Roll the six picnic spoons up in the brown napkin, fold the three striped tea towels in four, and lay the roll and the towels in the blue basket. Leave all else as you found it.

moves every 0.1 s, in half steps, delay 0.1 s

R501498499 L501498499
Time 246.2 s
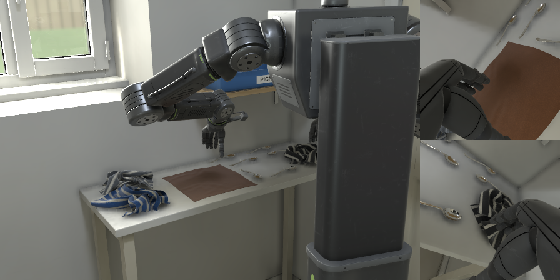C517 R597622641500600500476500597081t513490603i518589604m503590605r489590602l476588586e658583567 L506615609500600500524500403081t513510603i518411604m503410605r489410602l476412586e458558533

R501500499
R501508499e499508501 Le499506501
R500518497e499520501 L500498497e496512501
R500528497e499530501 Le494518503
R500534497e499538501 Le493522504
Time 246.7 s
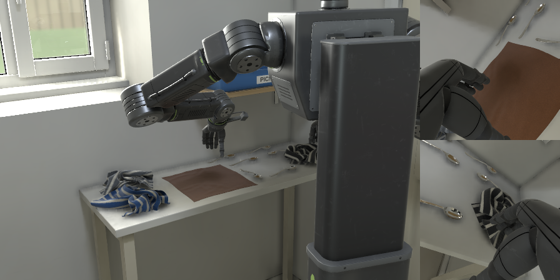C517 R597624641500600500476500597081t513490603i518589604m503590605r489590602l476588586e658584567 L506615609500600500524500403081t513510603i518411604m503410605r489410602l476412586e458559533

R501540499e499542501 Le493526504
R501544499e499546501 Le491530505
R501544499e499548501 Le493530507
R500544497e499546501 Le494530505
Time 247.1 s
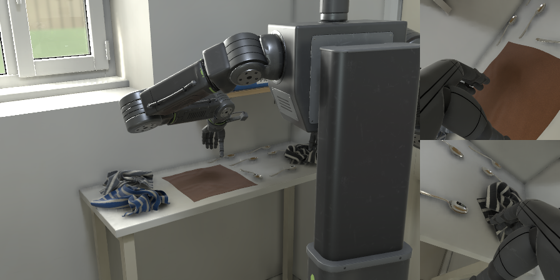C517 R597631641500600500476500597081t513490603i518589604m503590605r489590602l476588586e658591567 L506615609500600500524500403081t513510603i518411604m503410605r489410602l476412586e456563534

R500538497e499542501 L501498499e496526507
R500532497e499534501 Le497522506
R501524499e499526501 Le497516506
R500514500e499516501
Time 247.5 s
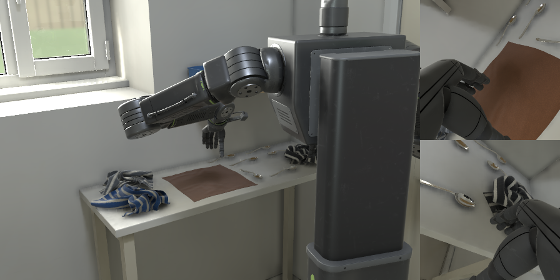C517 R597638641500600500476500597081t513490603i518589604m503590605r489590602l476588586e658598567 L506615609500600500524500403081t513510603i518411604m503410605r489410602l476412586e455568534

hold
hold
R500500497
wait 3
R503500497
R506500495 B501500501
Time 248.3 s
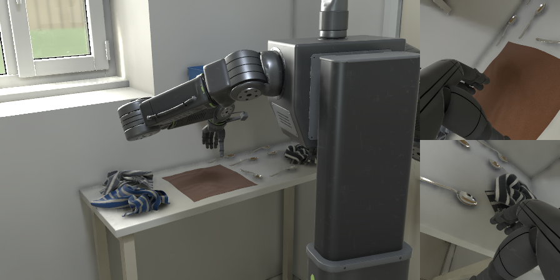C517 R597639641500600500476500597081t513490603i518589604m503590605r489590602l476588586e658600567 L506615609500600500524500403081t513510603i518411604m503410605r489410602l476412586e455569535

R509500492500502500500 B503500503
R512498486 B505500505
R515500483500504500500 B506499506
R519500479 B507499507
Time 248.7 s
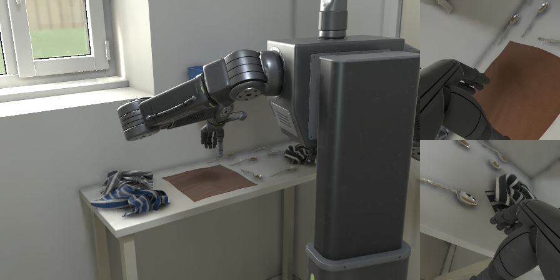C517 R597639641500600500476500597081t513490603i518589604m503590605r489590602l476588586e658600567 L505615610500600500525500403081t513510603i518411604m503410605r489410602l476412586e455569535

R523500475500504500500 B508499509
R528498474500504500500 B510500510
R529498470500506500500 B511500511
R532500467500506500500 B512499512
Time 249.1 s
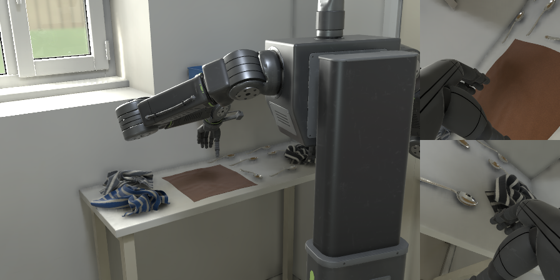C517 R597639641500600500476500597081t513490603i518589604m503590605r489590602l476588586e660600569 L502615611500600500527500404081t513510603i518411604m503410605r489410602l476412586e453569535

R534500463500506500500 B513499514
R539500460500506500500 B514499515
R542500457500508500500 B514499516
R542500455500508500500 B515499516
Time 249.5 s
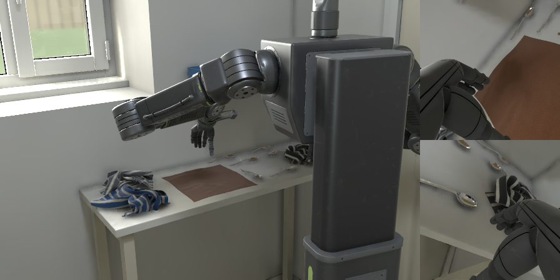C517 R596639642500600500475500597081t513490603i518589604m503590605r489590602l476588586e662598573 L496615614500600500531500405081t513510603i518411604m503410605r489410602l476412586e451569536

R544500453500508500500 B516499516
R544500453500508500500 B517499517
R547500453499508499500e543472464 B517499518
R547500450499510499500e543468464 B517499518
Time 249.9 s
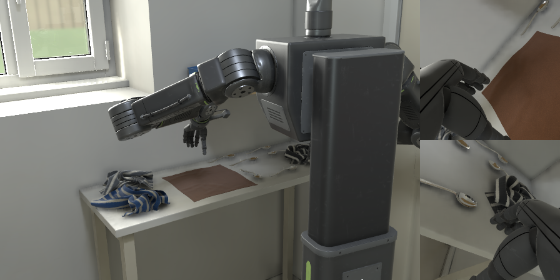C517 R596639642500600500475499597081t513490603i518589604m503590605r489590602l476588586e666595576 L490615616500600500536500407081t513510603i518411604m503410605r489410602l476412586e449569536

R548498449499510499500 B517499518
R548498449500510500500 B517499518
R548498449500508500500 B517499518
R547500450500508500500 B517499518
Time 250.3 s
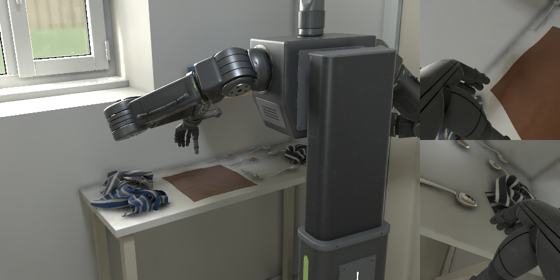C517 R596639642500600500476500597081t513490603i518589604m503590605r489590602l476588586e668589582 L483615619500600500541500409081t513510603i518411604m503410605r489410602l476412586e446569536

R547500450500508500500 B517499517
R544500453500508500500 B516499517
R544500453499508499500 B516500516
R541500456499508499500e528466465 B515500516
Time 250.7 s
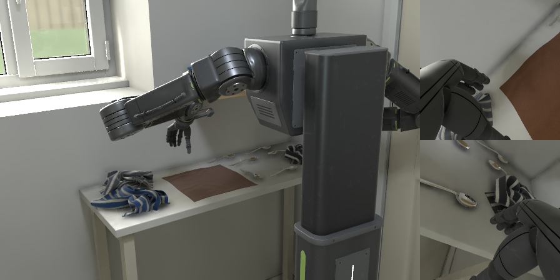C517 R596639642499600500475500597081t513490603i518589604m503590605r489590602l476588586e670582586 L476615621500600500545500411081t513510603i518411604m503410605r489410602l476412586e443569537

R539500457501508499500e525466465 B514499515
R536500460501508499500 B513499514
R536498463500506500500 B512499513
R532500467500506500500 B511499512
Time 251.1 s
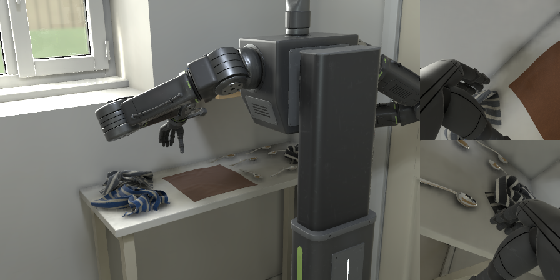C517 R596639642500600500476500597081t513490603i518589604m503590605r489590602l476588586e670576590 L470615622500600500549500413081t513510603i518411604m503410605r489410602l476412586e441569536

R529498470 B510499510
R526500472500504500500 B509500509
R522500477499504499500 B508500508
R519500479499504499500 B506499507
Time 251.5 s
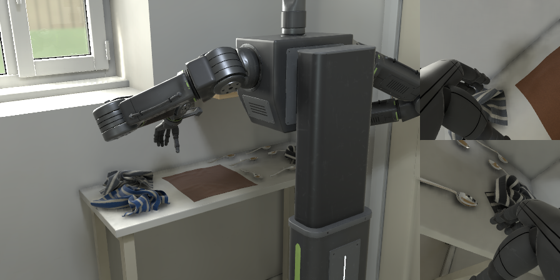C517 R597639641500600500475500597081t513490603i518589604m503590605r489590602l476588586e670572591 L465615623500600500552500415081t513510603i518411604m503410605r489410602l476412586e439569536

R515498483 B505499505
R512498489500502500500 B503500503
R507500490
L500500497
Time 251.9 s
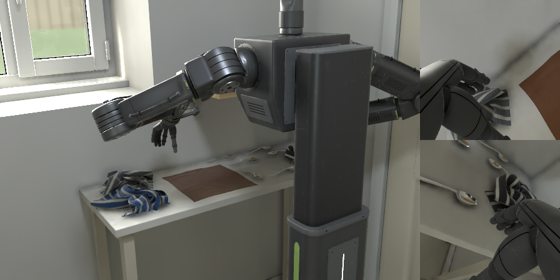C517 R597639641500600499476501597081t513490603i518589604m503590605r489590602l476588586e669569591 L464615623500600500553500415081t513510603i518411604m503410605r489410602l476412586e438569536

hold
hold
hold
hold
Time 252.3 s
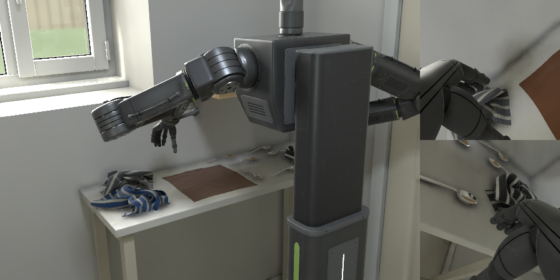C517 R597639641500600499476501597081t513490603i518589604m503590605r489590602l476588586e669569591 L464615623500600500553500415081t513510603i518411604m503410605r489410602l476412586e438569536

Rm500497500
Ri498500500m500480498r500487501l500496502
Ri496500500m501457483r500463494l502476506
Ri496500500m502453463r502447471l505451493
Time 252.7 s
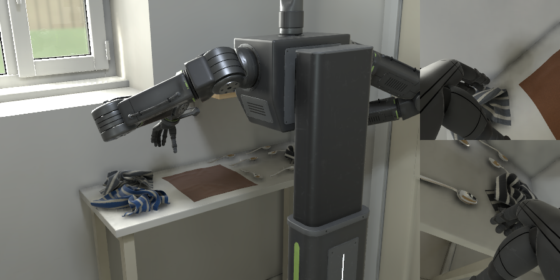C517 R597639641500600499476501597081t513490603i517589604m503577604r489582603l476585587e669569591 L464615623500600500553500415081t513510603i518411604m503410605r489410602l476412586e438569536

Ri497500500m501471463r502459456l506450469
Rm501489477r502483463l504472462
Rr501497483l501493474
Rm500499496l500501488
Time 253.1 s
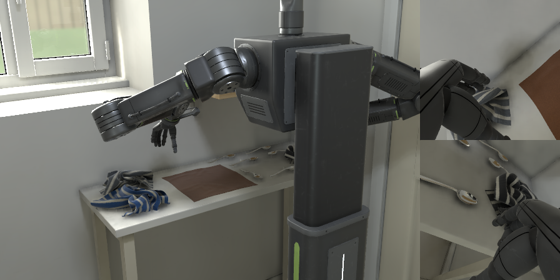C517 R597639641500600499476501597061t513489603i513589604m505537566r491534560l482532558e669569591 L464615623500600500553500415081t513510603i518411604m503410605r489410602l476412586e438569536

Rt500501500i500499500r500500496 L502498496
R483502508500494500500t500505501i500496501 L506504483500506500500
R461504517500486500500t500506501i500494501 L515510466500516500500
R443508527500478500500t500508499i500492498 L520518454500522500500
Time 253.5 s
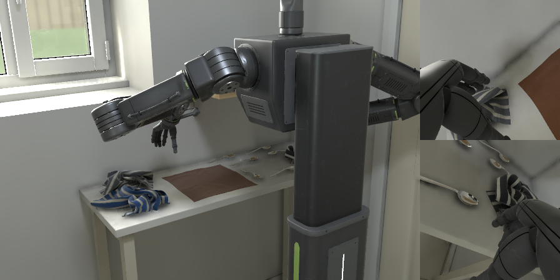C517 R596640641500600499474501597056t513492604i513586605m505537563r492534556l482533551e669570591 L464615621500600500551500414081t513510603i518411604m503410605r489410602l476412586e438569536

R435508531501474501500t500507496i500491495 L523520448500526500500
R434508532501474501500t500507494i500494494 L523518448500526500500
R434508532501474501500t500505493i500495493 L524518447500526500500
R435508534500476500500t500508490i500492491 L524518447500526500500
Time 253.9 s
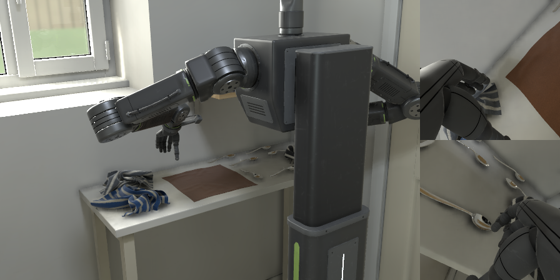C517 R585641647500600500461500592041t513502600i513575600m505537563r492534555l482533550e664577601 L468619613500600500538500408081t513510603i518411604m503410605r489410602l476412586e438567528

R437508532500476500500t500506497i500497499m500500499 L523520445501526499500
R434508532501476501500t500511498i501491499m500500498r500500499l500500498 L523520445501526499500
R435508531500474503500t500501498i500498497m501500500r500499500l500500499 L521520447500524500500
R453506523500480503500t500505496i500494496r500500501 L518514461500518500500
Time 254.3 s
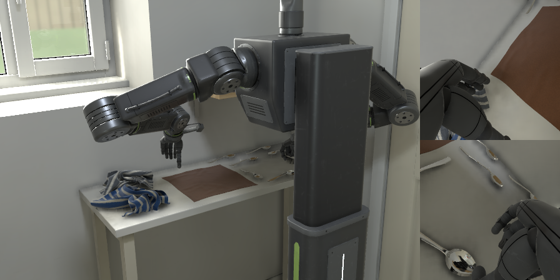C517 R573643653501600500448500585027t513512594i514567595m505537562r492534555l482533549e657584610 L472622604500600501523501403081t513510603i518411604m503410605r489410602l476412586e438564519

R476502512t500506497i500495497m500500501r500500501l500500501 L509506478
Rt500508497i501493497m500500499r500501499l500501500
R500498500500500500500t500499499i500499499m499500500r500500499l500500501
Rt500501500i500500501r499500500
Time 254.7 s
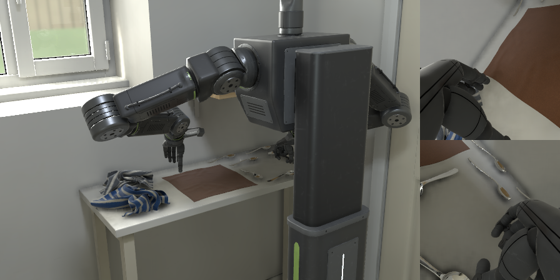C517 R568644655500600500442500581018t513518590i514560590m505537562r492534555l482533550e654587614 L473624600500600501517501401081t513510603i518411604m503410605r489410602l476412586e438562515

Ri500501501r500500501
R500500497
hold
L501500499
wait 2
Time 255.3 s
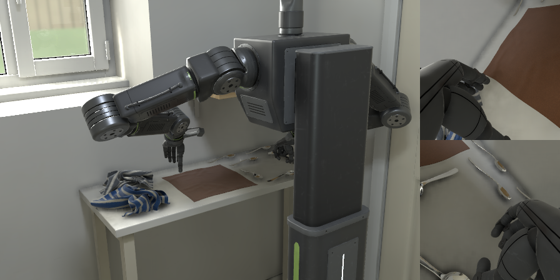C517 R568644655500600500442500581018t513518591i514561591m505537562r492534556l482533551e653587614 L473624600500600501517501402081t513510603i518411604m503410605r489410602l476412586e438562515

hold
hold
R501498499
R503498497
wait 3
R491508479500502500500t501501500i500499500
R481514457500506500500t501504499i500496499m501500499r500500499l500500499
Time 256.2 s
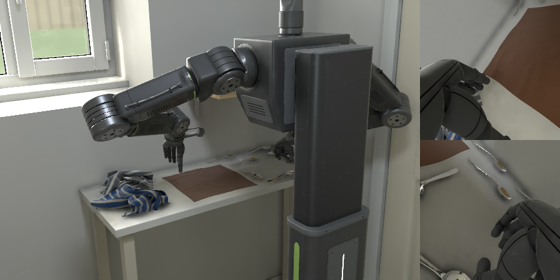C517 R569643655500600500442500581018t513518591i514561591m505537562r492534556l482533551e654587614 L473624600500600501517501402081t513510603i518411604m503410605r489410602l476412586e438562515

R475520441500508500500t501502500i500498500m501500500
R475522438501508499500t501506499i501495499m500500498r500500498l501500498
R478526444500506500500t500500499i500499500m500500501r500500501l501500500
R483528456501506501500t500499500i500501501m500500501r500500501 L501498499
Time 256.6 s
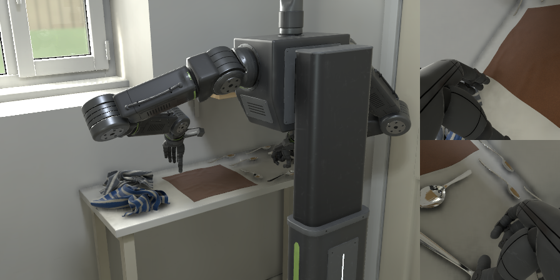C517 R565647647500600500445500584014t514521590i514558591m505537562r492534555l482533549e650593607 L473624600500600501517501402081t513510603i518411604m503410605r489410602l476412586e438562515

R489530471m500500501l500500501e485518476
R493530481
R497522491500500500500
hold
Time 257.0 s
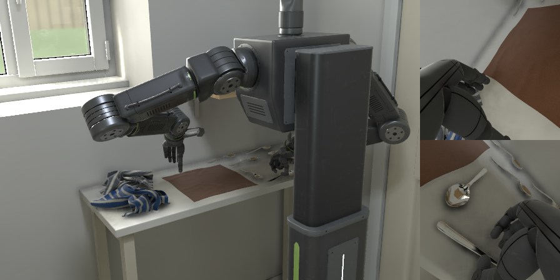C517 R562652641500600500447500585015t514520590i514559592m505537562r492534555l482533550e648597602 L473624600500600501517501402081t513510603i518411604m503410605r489410602l476412586e438562515

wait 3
R503500500
R503502500
R501504499
R503506497
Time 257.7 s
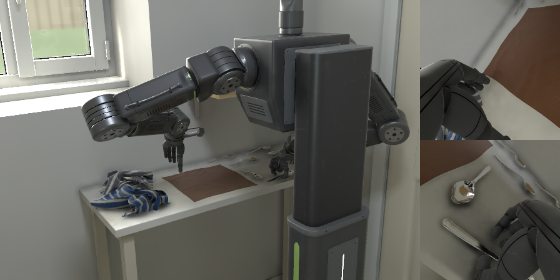C517 R562653640500600500447500585015t514520590i514559592m505537562r492534556l482533550e647597601 L473624600500600501517501402081t513510603i518411604m503410605r489410602l476412586e438562515

R503506497
R501506499
R501506499
R501506499
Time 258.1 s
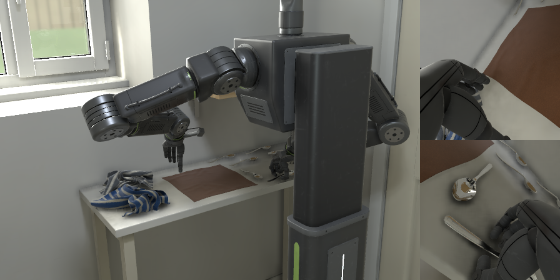C517 R562655640500600500447500585015t514520590i514559592m505537562r492534556l482533550e647597601 L473624600500600501517501402081t513510603i518411604m503410605r489410602l476412586e438562515

R501506499
R501498499
R501498499
hold
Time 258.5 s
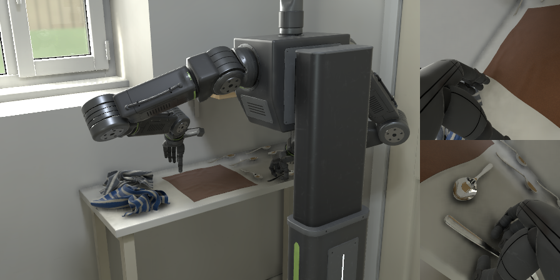C517 R562655640500600500447500585015t514520590i514558591m505537562r492534556l482533550e647597601 L473624600500600501517501402081t513510603i518411604m503410605r489410602l476412586e438562515

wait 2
Ri499501500
Rt500503500i500497500
Rt500505500i500495500
hold
Ri500495500
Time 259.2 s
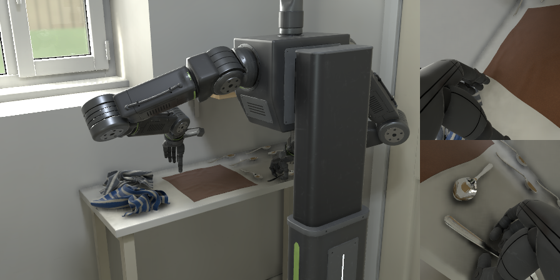C517 R562655640500600500447500585010t514523590i514555591m505537562r492534556l482533550e647597601 L473624600500600501517501402081t513510603i518411604m503410605r489410602l476412586e438562515

Ri500495500
Rt500501500i500495500
Rt500502500i500495500
Rt500503500i500495500
